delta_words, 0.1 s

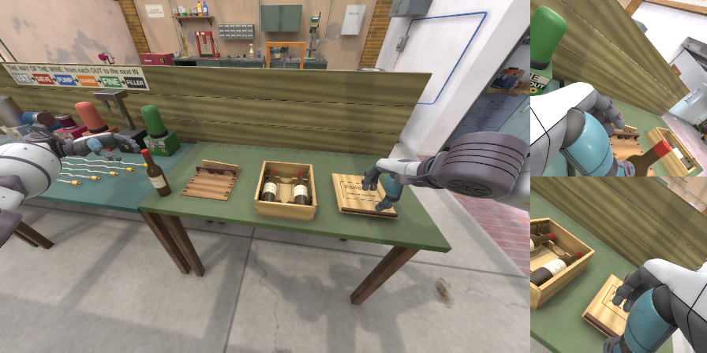R 327 376 370, 0 99 10, 4 -10 99, 54, tips 21 21 153, 34 95 155, 9 96 154. L -548 368 597, 90 30 -32, -34 0 -94, 54, tips 22 -21 153, 34 -95 155, 9 -96 155. Base. Camera 554, 0 63 77, 100 0 0

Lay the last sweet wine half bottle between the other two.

R right 0 open 1t500499500i500500500m500500500 L right 22 down 53 near 8 tipaway 0 close 1t500500500i500500500m500499500 B500500500
